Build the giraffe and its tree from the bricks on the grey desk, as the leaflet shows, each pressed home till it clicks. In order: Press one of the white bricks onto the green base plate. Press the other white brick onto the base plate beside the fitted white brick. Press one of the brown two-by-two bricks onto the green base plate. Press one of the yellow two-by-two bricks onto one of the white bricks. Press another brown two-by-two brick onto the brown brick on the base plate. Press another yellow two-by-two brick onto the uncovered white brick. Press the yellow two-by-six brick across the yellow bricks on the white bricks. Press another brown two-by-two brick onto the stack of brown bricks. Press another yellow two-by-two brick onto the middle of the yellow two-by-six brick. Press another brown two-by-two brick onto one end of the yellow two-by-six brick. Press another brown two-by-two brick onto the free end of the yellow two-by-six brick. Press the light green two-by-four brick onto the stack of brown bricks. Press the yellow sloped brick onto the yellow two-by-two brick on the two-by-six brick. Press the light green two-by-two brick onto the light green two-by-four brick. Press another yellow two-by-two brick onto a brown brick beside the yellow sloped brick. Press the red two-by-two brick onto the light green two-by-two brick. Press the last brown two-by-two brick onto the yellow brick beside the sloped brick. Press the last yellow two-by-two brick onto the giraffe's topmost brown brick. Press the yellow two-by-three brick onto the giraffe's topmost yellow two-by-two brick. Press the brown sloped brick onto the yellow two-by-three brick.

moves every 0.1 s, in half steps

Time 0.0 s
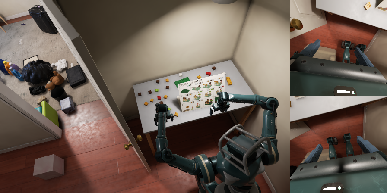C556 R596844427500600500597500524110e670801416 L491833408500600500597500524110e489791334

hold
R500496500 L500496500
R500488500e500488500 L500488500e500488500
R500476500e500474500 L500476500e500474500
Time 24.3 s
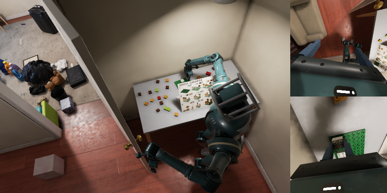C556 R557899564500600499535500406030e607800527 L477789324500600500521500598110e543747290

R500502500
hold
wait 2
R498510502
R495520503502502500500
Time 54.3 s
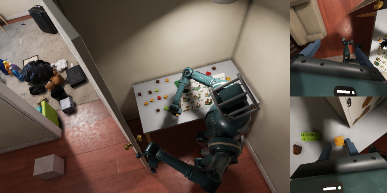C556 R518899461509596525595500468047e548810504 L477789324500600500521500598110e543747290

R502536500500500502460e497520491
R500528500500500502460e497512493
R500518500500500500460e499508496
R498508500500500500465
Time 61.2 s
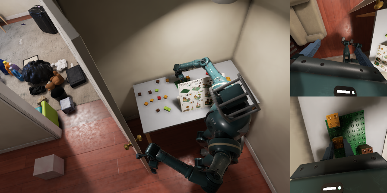C556 R541898559524597509534500406030e586807525 L478789324500600500521500598110e543747290

R502514500
R500502500498498500517
R500500500
hold
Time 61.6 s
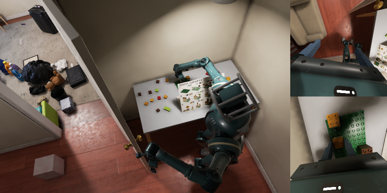C556 R541899559525597509535499406041e586807525 L477789325500600500521500598110e543747290

hold
hold
hold
R500484500
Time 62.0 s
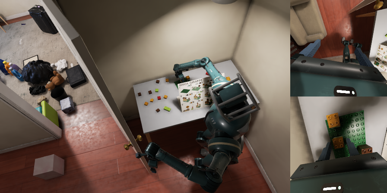C556 R541899559524597509535499406047e586807525 L477789324500600500521500598110e543747290

R506466501500504502500
R535458508499516504500
R571460513499528504500
R594470517499538504500
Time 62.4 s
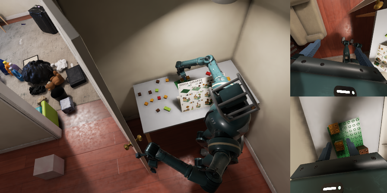C556 R548891560523597506525500403047e596803527 L477789324500600500521500598110e543747290

R605482515499544506500
R610490509499548506500
R611494505499550508500
R609496503501552508500
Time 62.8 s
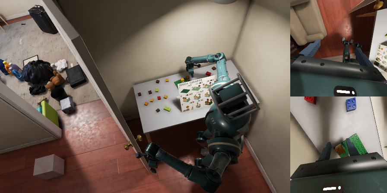C556 R570888563519598498492500400047e616799527 L477789324500600500521500598110e543747290

R609498499501554506500e591486478 Le498500500
R608498495501554506500
R606500493503554507500
R611500491505554507500
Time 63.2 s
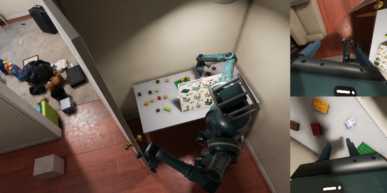C556 R593888562512599493454500411047e634796521 L477789324500600500521500598110e543747290

R609500487505556507500e582488456
R610500483503556505500e577488451
R606502481505554505500e571486449
R609504479505552505500e568486444
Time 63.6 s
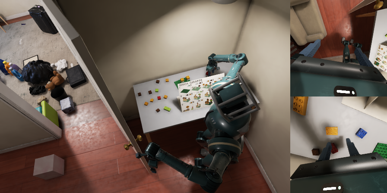C556 R616888559506600493423500436047e651793511 L477789324500600500521500598110e543747290

R607506475505552505500e562488443
R606508472506550503500e556490442
R604508470506550501500e552492439
R603512464506546501500
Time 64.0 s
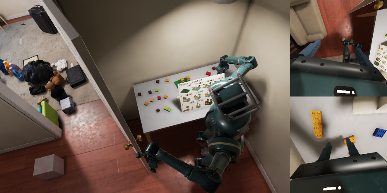C556 R638889554501600496405500468047e663791499 L477789324500600500521500598110e543747290

R599516461506542501500
R583524465506534501500e524490463
R561528471504524501500e511494483
R533526485
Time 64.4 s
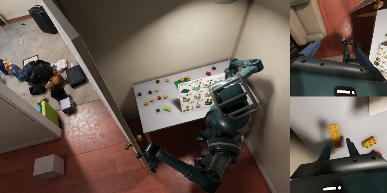C556 R655894547499600500400499493047e668790491 L478789324500600500521500598110e543747290

R513520496
R500512500500500500500
R500506500
hold
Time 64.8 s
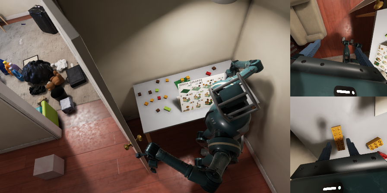C556 R657897546499600500400499494047e668791491 L477789324500600500521500598110e543747290

R500502500
hold
hold
R497514506500500498500
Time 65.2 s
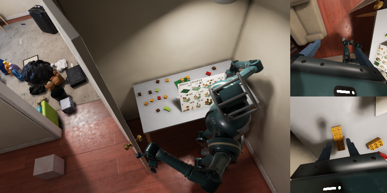C556 R657897546499600500400499494047e668791491 L477789324500600500521500598110e543747290

R497530508
R497538508
R500538502500500500460
R500528500498500500460
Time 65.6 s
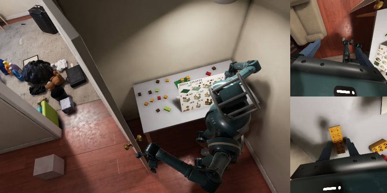C556 R656904547500600500400500494042e666796494 L477789324500600500521500598110e543747290

R500516498500500500460
R500506500500500500467
hold
R500506500
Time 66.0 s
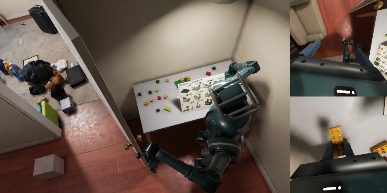C556 R656905547500600500400500494030e666797495 L477789324500600500521500598110e543747290

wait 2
R498488500500498500500
R492470501500492500500
R467450505500480500500e501462496
R436440510500466500500e493462507
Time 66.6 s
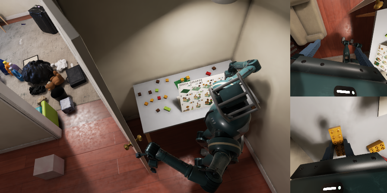C556 R654900548500600500401500487030e666793494 L478789324500600500521500598110e543747290

R411444514500454500500e483464520
R398458516500450500500e475474528
R390470517500446500500e470490536
R390476515500446500500e468498537
